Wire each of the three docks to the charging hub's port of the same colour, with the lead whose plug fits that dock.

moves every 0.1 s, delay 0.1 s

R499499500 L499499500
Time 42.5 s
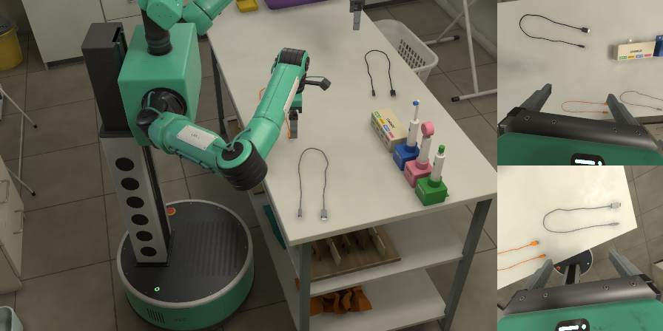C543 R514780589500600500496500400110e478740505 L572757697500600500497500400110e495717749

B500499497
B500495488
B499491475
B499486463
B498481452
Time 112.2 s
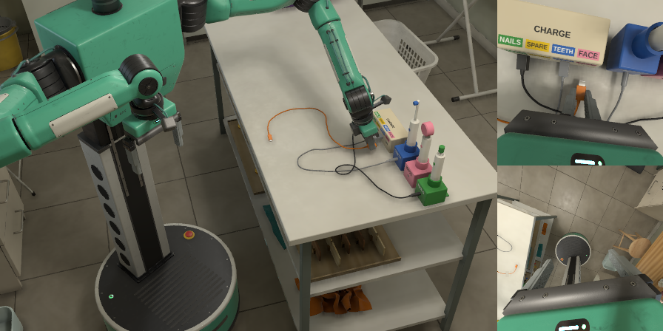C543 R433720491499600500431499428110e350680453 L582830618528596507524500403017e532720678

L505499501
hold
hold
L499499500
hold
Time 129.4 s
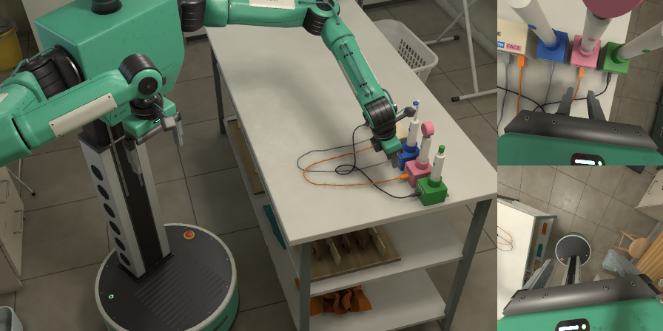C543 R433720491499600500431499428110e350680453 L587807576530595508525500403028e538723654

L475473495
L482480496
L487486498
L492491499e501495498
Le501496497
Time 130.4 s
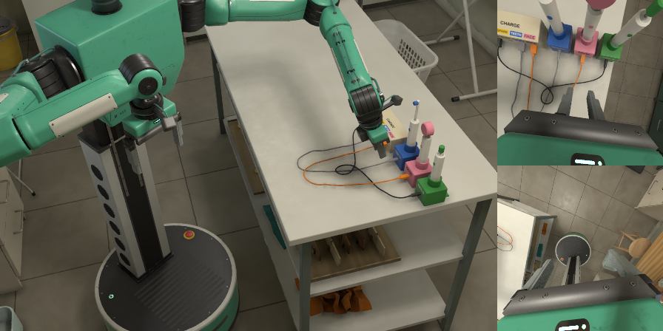C543 R433720491499600500431499428110e350680453 L578798574529595508525500403028e538719656

hold
hold
hold
hold
hold
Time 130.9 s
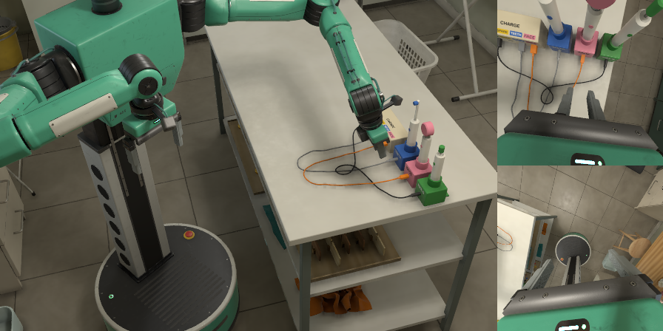C543 R433720491499600500431499428110e350680453 L578798574529595508525500403028e538719656

done
